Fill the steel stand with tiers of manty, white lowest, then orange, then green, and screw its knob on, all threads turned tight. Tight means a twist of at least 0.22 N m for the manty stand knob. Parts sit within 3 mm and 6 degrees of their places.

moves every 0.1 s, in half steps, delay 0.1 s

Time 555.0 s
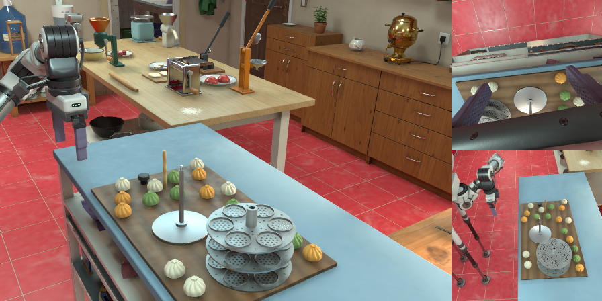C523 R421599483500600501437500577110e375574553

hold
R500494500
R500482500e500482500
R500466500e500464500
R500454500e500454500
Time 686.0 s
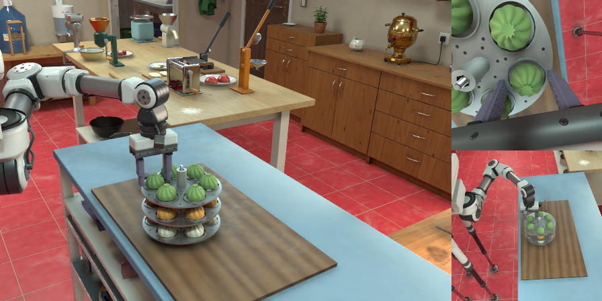C523 R461634516500600500415500447060e376581545

hold
hold
R491468503
R480442516
R471448553502492501500
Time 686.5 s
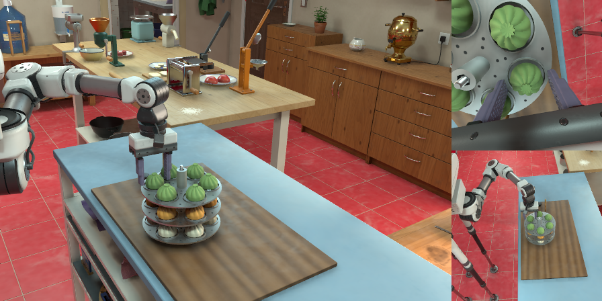C523 R460632516500600500415500448060e375580544

R469478589500484500500
R470514609500466500500
R472542613500448500500
R475556610500436500500
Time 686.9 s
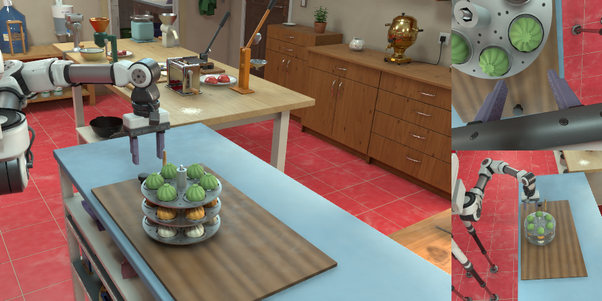C523 R454626532500600500422500437060e365580542

R475562605502432501500
R476564604502430501500
R477564602500430500500
R477562602500430500500
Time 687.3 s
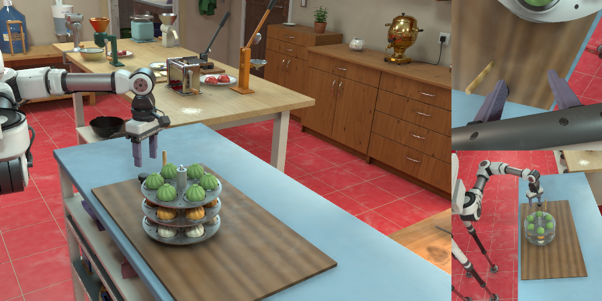C523 R448638554500600500460500408060e359585541

R477560599502434501500
R481550581502444501500
R487538561502458501500
R496522533502478501500
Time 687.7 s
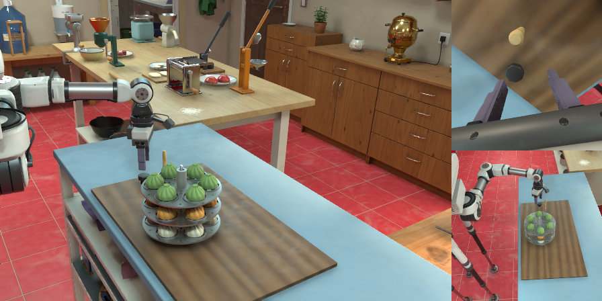C523 R443650574500600500506500400060e359590542

R500508512
R500500500501498498500
hold
R500500500500500500500
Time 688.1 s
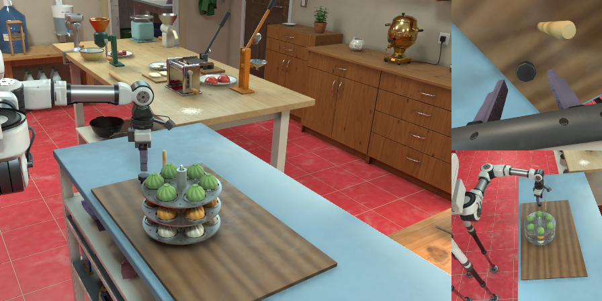C523 R442653578500600500516500401060e360591542

R500502500500500500500
R499510502500488500500
R497522501500476500500
R497538501500472500500
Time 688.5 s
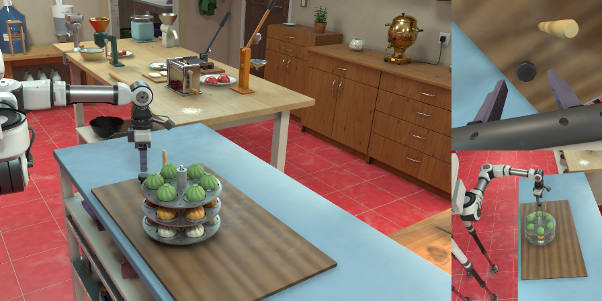C523 R442654579500600500520500402060e360591542

R499550502500474500500
R499548502e499532502
R500536500500494500465
R500520500
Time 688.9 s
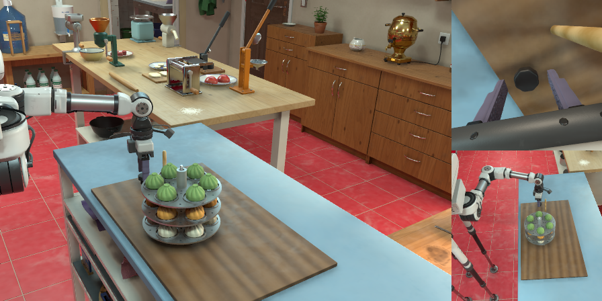C523 R441663579500600500536500407060e360596542

hold
hold
hold
hold
